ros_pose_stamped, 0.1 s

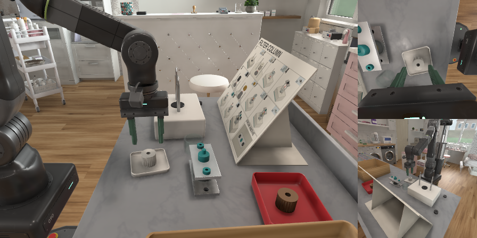R 450 -4 86, 0 -1 -100, -100 -9 0, 56. Base. Camera 547 -520 413, -3 88 -47, 100 2 -2
pose: {position: {x: 0.4502, y: -0.0043, z: 0.0860}, orientation: {x: 0.738, y: -0.675, z: 0.002, w: 0.003}}
gripper: {position: 0.0560}
base: {forward: 0.0000, left: 0.0000, turn_left: 0.000}

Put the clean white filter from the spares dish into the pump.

pose: {position: {x: 0.4465, y: -0.0033, z: 0.0843}, orientation: {x: 0.738, y: -0.674, z: 0.001, w: 0.003}}
base: {forward: -0.0002, left: 0.0001, turn_left: 0.000}
